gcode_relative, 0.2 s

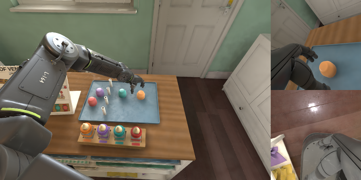R 181 -242 505, 47 69 -56, -40 -40 -83, 81, tips 13 -10 103, 18 89 104, 3 90 105, -11 90 102, -24 88 86. L 624 220 883, -2 0 -100, -91 43 2, 66, tips 13 0 105, 20 -79 105, 6 -78 105, -9 -34 55, -18 -33 50. Base. Head 22 48. Camera 126 30 1468, 62 25 -74, 38 -93 0

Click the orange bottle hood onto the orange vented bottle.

T1 G91 G1 X0.1 Y-0.3 Z-0.2
T2 G91 G1 X21.8 Y-6.6 Z-18.1 A0.2 B-0.1 C12.2 S66.3
